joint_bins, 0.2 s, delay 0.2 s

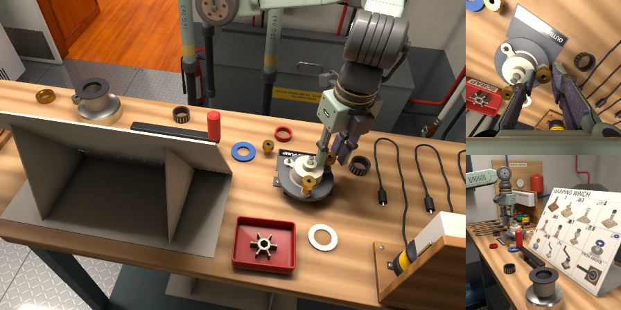R joints -87 104 79 97 74 99 138, 632 303 90, 0 0 -100, -50 87 0, 30. Torso joints 618. Base. Camera 1083 185 587, -63 -10 -77, -18 98 2

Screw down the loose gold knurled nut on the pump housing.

127 134 133 129 123 122 53 63 128 128 128 128
